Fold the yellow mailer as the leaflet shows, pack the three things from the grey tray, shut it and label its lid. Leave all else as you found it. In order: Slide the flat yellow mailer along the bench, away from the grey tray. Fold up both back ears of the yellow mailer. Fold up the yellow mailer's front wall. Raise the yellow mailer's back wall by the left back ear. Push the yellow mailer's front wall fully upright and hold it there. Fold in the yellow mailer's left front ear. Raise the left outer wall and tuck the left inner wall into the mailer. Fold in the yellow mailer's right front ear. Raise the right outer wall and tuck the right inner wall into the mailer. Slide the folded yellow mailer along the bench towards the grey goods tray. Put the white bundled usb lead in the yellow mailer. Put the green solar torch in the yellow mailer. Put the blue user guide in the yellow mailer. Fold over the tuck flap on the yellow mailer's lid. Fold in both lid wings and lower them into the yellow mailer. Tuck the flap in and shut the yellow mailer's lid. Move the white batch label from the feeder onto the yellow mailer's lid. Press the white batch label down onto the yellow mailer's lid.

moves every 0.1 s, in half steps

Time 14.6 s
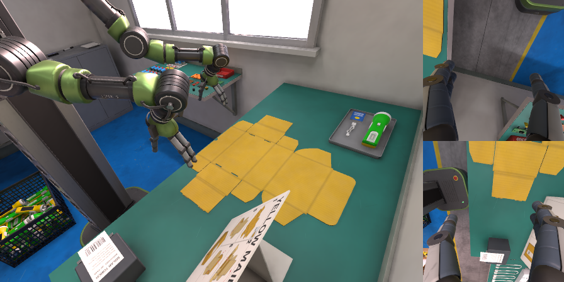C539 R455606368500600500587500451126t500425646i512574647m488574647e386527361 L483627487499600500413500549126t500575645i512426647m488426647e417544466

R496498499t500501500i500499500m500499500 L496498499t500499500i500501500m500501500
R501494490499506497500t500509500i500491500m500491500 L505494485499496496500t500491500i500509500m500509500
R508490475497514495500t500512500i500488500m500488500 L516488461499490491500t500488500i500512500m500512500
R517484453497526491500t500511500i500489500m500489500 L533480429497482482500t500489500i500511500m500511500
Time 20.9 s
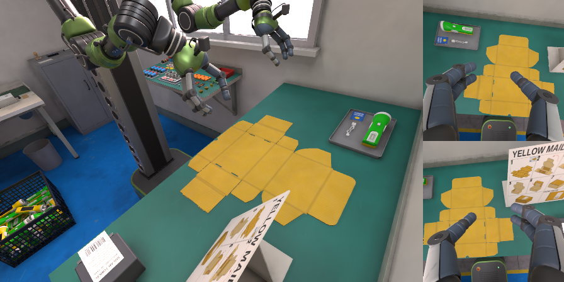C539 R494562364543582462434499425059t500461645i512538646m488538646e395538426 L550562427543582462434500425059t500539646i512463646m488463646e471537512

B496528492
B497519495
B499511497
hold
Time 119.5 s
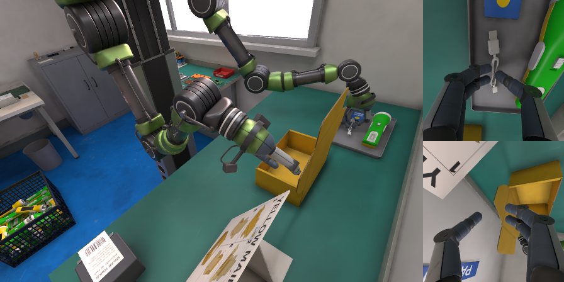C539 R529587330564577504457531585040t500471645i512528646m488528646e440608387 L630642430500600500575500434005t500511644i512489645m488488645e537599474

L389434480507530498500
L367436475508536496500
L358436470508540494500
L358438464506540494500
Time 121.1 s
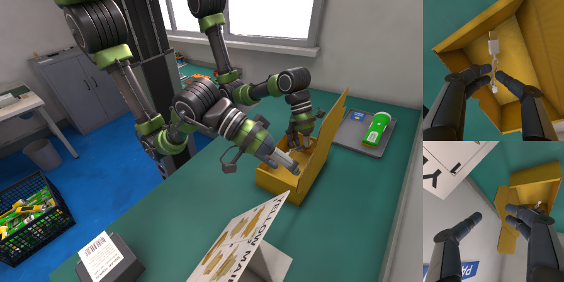C539 R528587330564577504457531585040t500471645i512528646m488528646e440608387 L559631388502599510528509404005t500511644i512489645m488488645e508608466

L469584490508486513500
L485564500
L495548503
L499532502499498502500
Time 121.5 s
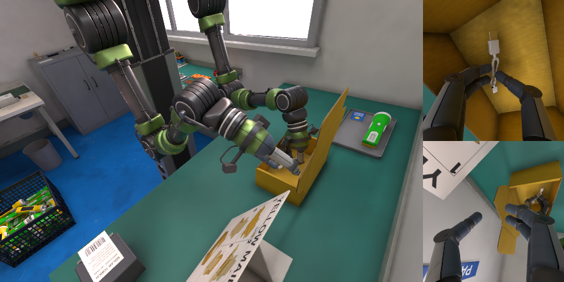C539 R528587330564577504457531585040t500471645i512528646m488528646e440608387 L555643387496599514533514407005t500511644i512489645m488488645e506609466

hold
hold
hold
Lt500496498i500503499
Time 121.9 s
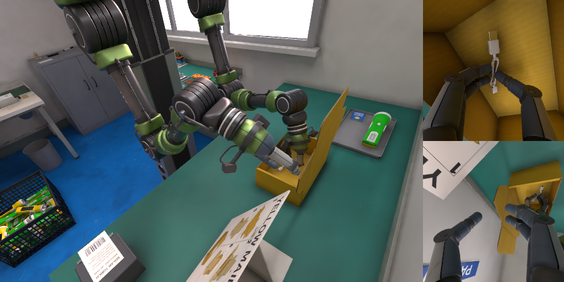C539 R528587330564577504457531585040t500471645i512528646m488528646e440608387 L555645387495599513534514407005t500511644i512489645m488488645e506609467

Lt500499500i500501500m500501500
Lt500501500i500499500m500499500
Lt500503500i500498500m500498500
Lt500504500i500497500m500497500
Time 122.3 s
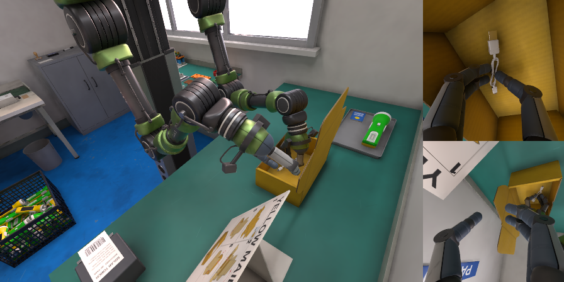C539 R528587330564577504457531585040t500471645i512528646m488528646e440608387 L555645387495599513534514407007t500511643i512487646m488487646e506609467

Lt500506501i500496500m500496500
Lt500516501i500486500m500486500
Lt500526502i500478501m500479501
Lt500525501i500477501m500477501
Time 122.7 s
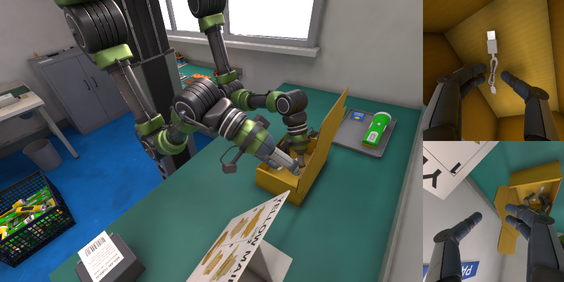C539 R528587330564577504457531585040t500471645i512528646m488528646e440608387 L555646387495599513534514407033t500526645i512476646m488475646e506609467

hold
Lt500510500m500489500
Lt500506500i500496500m500492500
Lt500505500
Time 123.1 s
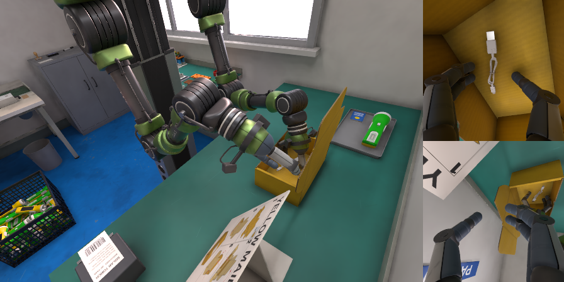C539 R528587330564577504457531585040t500471645i512528646m488528646e440608387 L555645387495599513534514407064t500541645i512460647m488460647e506609467

hold
Lm500496499
Lm500497499
L497498501
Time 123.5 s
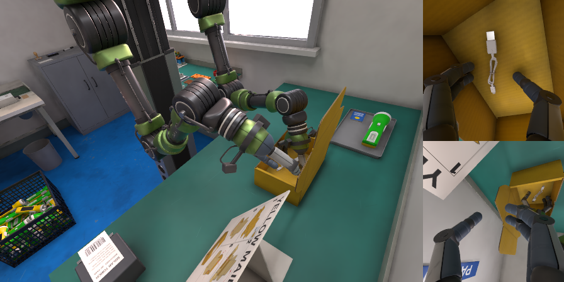C539 R528587330564577504457531585040t500471645i512528646m488528646e440608387 L555645387495599513534514407068t500543645i512459647m488457646e506609467

L497490501t500502501m500498500
L500478500t500501501m500499500
L501460498i500501500
L504444499498500499500t500494500i500504500m500504501
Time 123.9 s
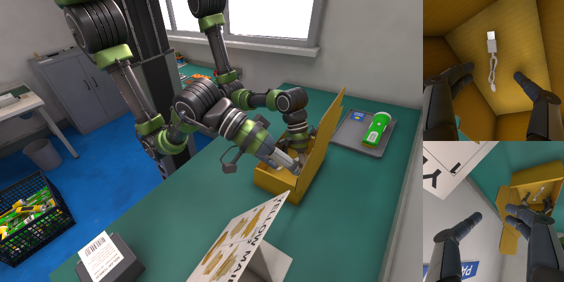C539 R528587330564577504457531585040t500471645i512528646m488528646e440608387 L555644387495599513534514407070t500545646i512459647m488456646e507609466

L517424512491502495500t500489499i500507500m500508500
L535406528484504491500t500499499i500501500m500502500
L557394558479502487500t500502500i500497500
L576392585475498486500m500498500
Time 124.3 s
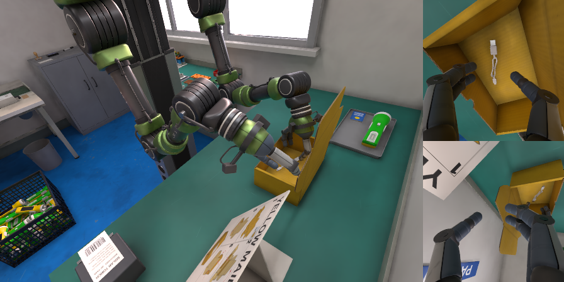C539 R528587330564577504457531585040t500471645i512528646m488528646e440608387 L558632389498600508533508406060t500539645i512463647m488461646e508609467

L590404608477488486500
L600422622479482487500
L609444627485476489500
L621462622489472488500
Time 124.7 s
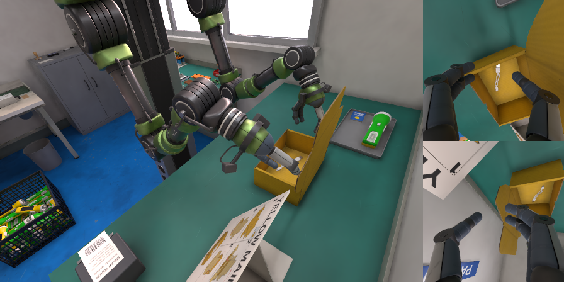C539 R528587330564577504457531585040t500471645i512528646m488528646e440608387 L575616407506600494540492409066t500542646i512459647m488459646e510610474

L635482610494472486500
L648496590495472484500
L659508567491474482500
L667514542485476483500
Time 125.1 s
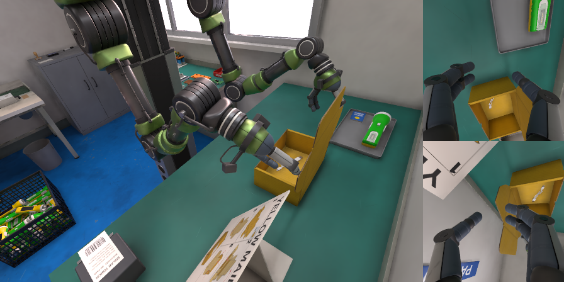C539 R528587330564577504457531585040t500471645i512528646m488528646e440608387 L597615422514599491553485416066t500542646i512459647m488459646e516609478

L673518517478478485500
L675518496473478487500
L676516482470476488500
L671514476470476488500
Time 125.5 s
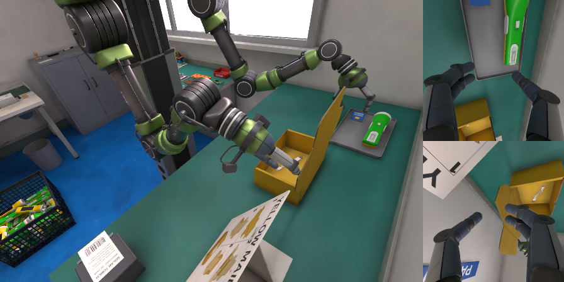C539 R529587330564577504457531585040t500471645i512528646m488528646e440608387 L625618424522596481561471426066t500542646i512459647m488459646e528605477

L655512475476478490500
L626508479482482492500
L583504484487488494500
L541500490493492496500
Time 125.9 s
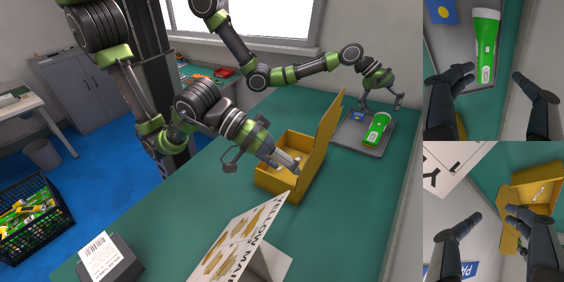C539 R529587330564577504457531585040t500471645i512528646m488528646e440608387 L647619421528592473567461437066t500542646i512459647m488459646e540597475

hold
hold
L499498497
hold
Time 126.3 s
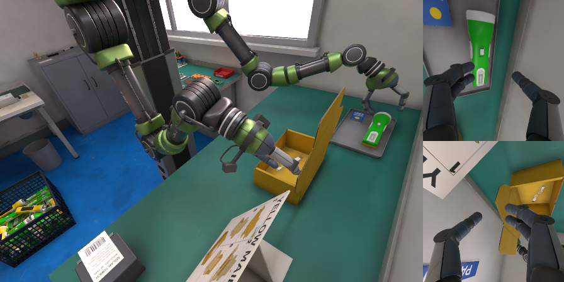C539 R528587330564577504457531585040t500471645i512528646m488528646e440608387 L649619420530591472568459439066t500542646i512459647m488459646e541597474

hold
L498520499
L498544499
L498574499
